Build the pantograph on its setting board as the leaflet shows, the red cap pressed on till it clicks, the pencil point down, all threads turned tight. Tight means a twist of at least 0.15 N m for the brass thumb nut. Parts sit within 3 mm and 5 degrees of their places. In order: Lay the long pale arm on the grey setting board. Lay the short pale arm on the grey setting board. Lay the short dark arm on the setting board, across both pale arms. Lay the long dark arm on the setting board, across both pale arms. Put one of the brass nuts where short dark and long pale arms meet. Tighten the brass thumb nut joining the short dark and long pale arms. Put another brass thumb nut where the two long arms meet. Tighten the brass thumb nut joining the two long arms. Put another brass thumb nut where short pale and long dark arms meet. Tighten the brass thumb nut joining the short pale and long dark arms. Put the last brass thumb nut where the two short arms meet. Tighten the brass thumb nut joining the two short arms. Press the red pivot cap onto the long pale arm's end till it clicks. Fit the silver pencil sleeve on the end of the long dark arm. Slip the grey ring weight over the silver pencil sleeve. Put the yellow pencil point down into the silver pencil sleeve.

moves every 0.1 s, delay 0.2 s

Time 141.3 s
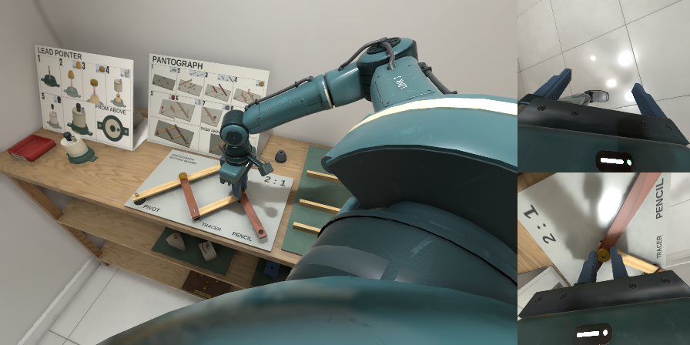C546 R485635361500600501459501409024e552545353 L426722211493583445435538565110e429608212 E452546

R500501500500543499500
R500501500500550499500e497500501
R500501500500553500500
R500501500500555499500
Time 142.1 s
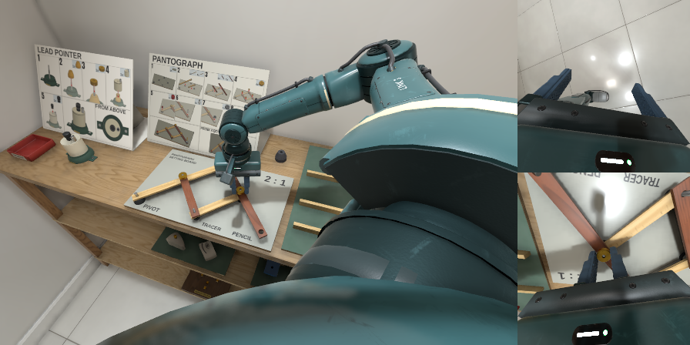C546 R485634361500600500401500515024e552546353 L426722211493583445435538565110e428607211 E452546

R500501500500555499500
R500501500500555500500
R500501500500555500500e500500500
R500501500500555499500
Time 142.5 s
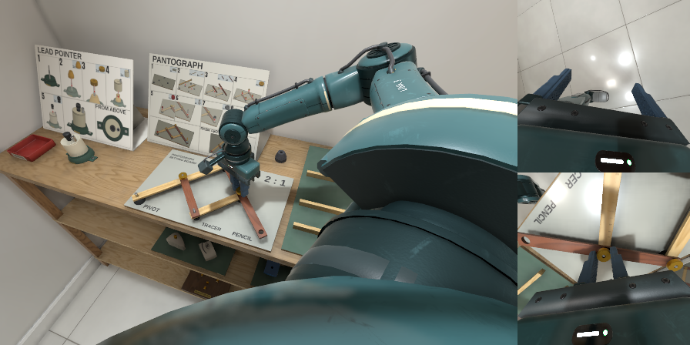C546 R485635361500600500440500580024e553547352 L426722211493583445435538565110e429607212 E452546

R500501500500554499500
R500501500500554500500
R500501500500554500500
R500501500500554500500e500500500
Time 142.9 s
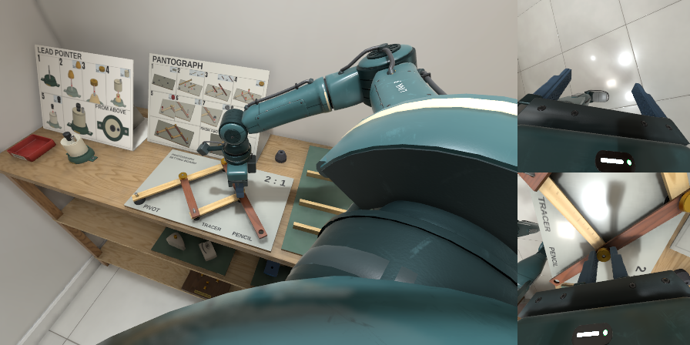C546 R485635361500600500514500599024e553548352 L426722211493583445435538565110e429607212 E452546

R500501500500555500500
R501501500500555500500
R501501500500554499500
R501501500500555499500
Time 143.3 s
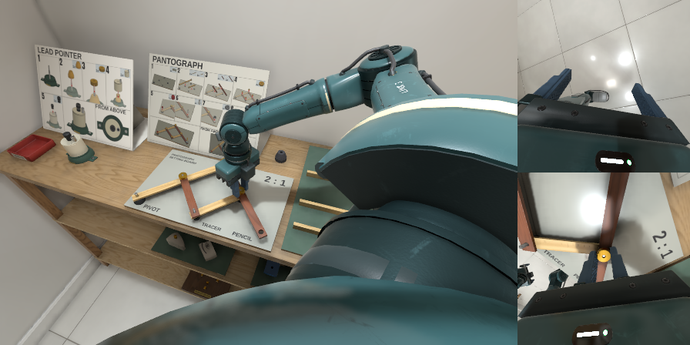C546 R485635361500600500574500568024e553548352 L426722212493583445435538565110e429607212 E452546

R500501500500555500500e500500500
R500500500500554500500
R500500500500554499500
R500500500500549499500
